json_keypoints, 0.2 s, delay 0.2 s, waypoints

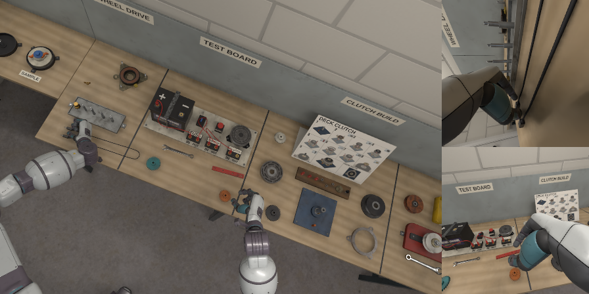R 819 -76 307, 9 58 -81, 99 -15 1, 12, tips 21 35 154, 23 81 155, 9 54 93. L 669 782 16, -25 78 -58, -94 -34 -6, 12, tips 20 -36 153, 23 -80 155, 9 -55 93. Base. Camera 504 32 1585, 33 6 -94, 57 -81 15
{"right": {"points": [807.6, -145.5, 403.8, 802.9, -73.7, 306.5, 834.2, -78.4, 306.7], "thumb": [21.4, 35.4, 153.6], "index": [23.2, 80.5, 155.0], "middle": [8.6, 54.5, 93.2]}, "left": {"points": [698.9, 688.4, 85.5, 654.4, 776.4, 15.3, 684.0, 787.2, 17.2], "thumb": [20.2, -35.5, 152.8], "index": [23.4, -80.2, 155.1], "middle": [8.9, -54.8, 92.7]}, "base": [0.0, 0.0, 0.000]}

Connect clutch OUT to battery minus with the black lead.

{"right": {"points": [807.1, -144.0, 404.3, 802.3, -72.3, 307.0, 833.6, -77.0, 307.1], "thumb": [21.3, 35.5, 153.6], "index": [23.1, 80.9, 155.1], "middle": [8.6, 54.4, 93.0]}, "left": {"points": [698.7, 689.4, 86.2, 654.6, 777.5, 15.9, 683.7, 788.1, 17.8], "thumb": [22.1, -35.0, 153.0], "index": [23.4, -80.1, 155.0], "middle": [8.9, -54.8, 92.8]}, "base": [0.9, -0.1, 0.000]}
